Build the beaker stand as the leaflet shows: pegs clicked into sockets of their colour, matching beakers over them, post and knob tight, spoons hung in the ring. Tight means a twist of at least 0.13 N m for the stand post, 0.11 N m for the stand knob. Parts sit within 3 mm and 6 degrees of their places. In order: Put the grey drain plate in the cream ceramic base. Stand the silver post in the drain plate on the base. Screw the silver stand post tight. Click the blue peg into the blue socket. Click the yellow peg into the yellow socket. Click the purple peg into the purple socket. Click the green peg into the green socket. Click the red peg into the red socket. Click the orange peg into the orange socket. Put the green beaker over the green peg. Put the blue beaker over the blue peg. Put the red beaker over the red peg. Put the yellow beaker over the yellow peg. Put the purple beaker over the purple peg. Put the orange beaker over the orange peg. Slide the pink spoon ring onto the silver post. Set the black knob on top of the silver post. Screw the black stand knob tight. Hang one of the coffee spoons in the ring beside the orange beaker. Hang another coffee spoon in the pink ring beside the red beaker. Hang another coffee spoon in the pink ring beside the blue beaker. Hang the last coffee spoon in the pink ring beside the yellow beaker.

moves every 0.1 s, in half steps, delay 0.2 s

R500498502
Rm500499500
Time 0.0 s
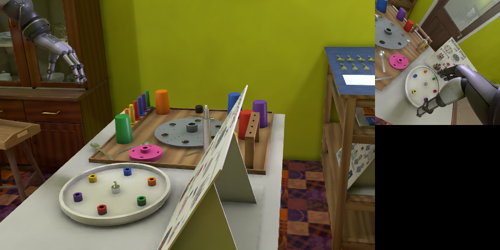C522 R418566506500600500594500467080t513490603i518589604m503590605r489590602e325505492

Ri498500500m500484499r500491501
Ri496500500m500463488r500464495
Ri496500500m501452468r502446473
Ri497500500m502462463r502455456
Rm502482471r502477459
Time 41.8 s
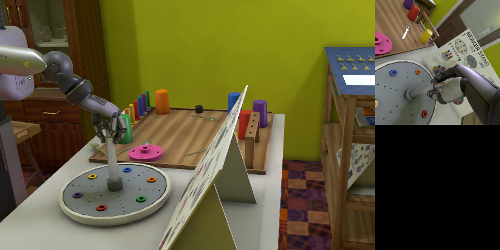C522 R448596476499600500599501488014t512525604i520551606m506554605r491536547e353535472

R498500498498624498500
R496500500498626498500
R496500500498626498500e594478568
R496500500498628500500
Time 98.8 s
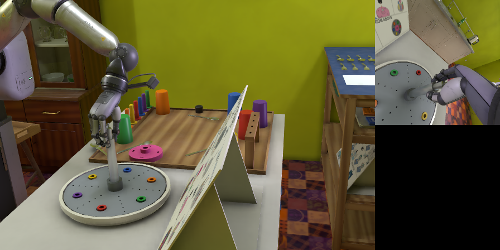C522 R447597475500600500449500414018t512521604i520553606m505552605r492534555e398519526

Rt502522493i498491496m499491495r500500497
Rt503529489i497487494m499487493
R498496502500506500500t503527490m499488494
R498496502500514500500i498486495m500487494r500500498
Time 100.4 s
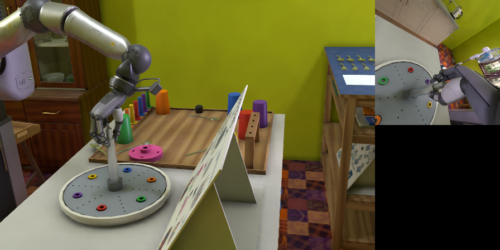C522 R448597475500600500418500443012t508525603i522549605m504551605r492536547e402528522

R496496502500516500500
R496496502500512498500t513525489i495487494
R496496502500512498500
R496496502500512500500
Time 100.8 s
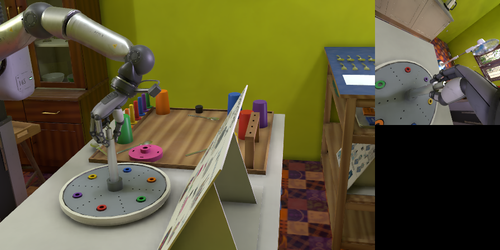C522 R448597475500600500412500453011t507526603i522549605m504551605r492536547e404531520

R498496502t515526489
R498496502500506500500
hold
hold
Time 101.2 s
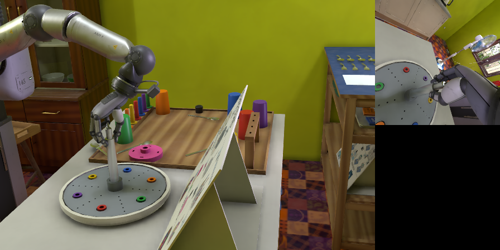C522 R447597475500600500410500457012t507525603i520550605m504550605r492536547e404533519

R498498502500500500500
Rt516527489i497485494
hold
hold
hold
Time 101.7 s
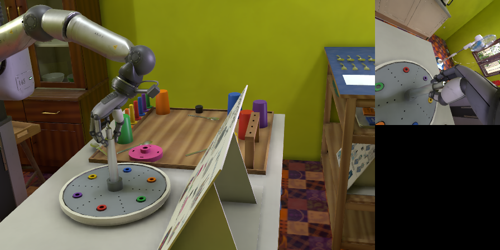C522 R447597475500600500410500457012t508525603i520550605m504550605r492536547e404533519

Rt510515495i498491497m501493497
Rt501501500i500499500m500499500
Rt500499500i500501500m500501500
Rt500498500i500503500m499503500
Rt501497500i500504500m499504500
Rt502494500i500508500m500508500r500499502
Rt504494500m501507500r500499504
Rt504497500r500498505
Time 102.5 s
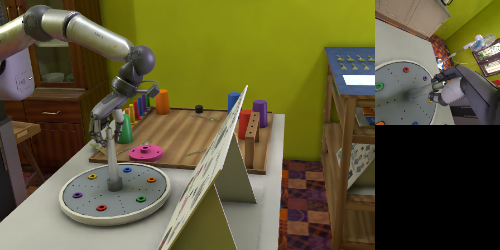C522 R447597475500600500409500458018t507522604i520554606m503553605r492536547e404533519

Rt503500501r500499505
Ri499500500r500499504
R498496502m501500501r500500503
Rt501500500m501500500
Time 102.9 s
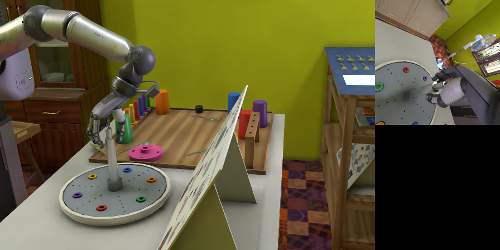C522 R447597475500600500409500458030t511518604i521560606m504560605r492534552e404533519

Rt501500500r500500501
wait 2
R495498511500494500500t500497500i500503500m500503500
R490498521500488500500
R482498538500476500500m500503500
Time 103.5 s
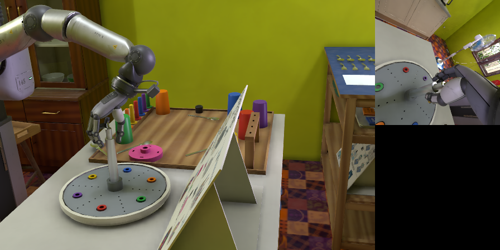C522 R447597475500600500409500458029t512518605i520560606m505560605r492534555e404533519

R476496555500466500500
R467496566500458500500
R464496572498456500500
R462498575500454500500
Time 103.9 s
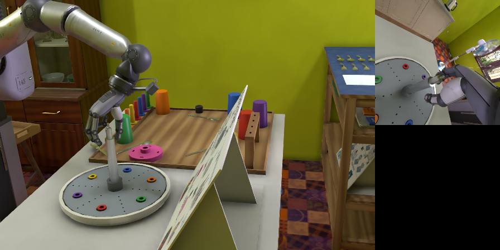C522 R445597480500600500415500448034t512516605i520563606m505563605r492534555e402526525

R462498575500452500500e451438553
R462498575500452500500e448442540
R462498575500452500500e444444526
R462498577500452500500e446450520
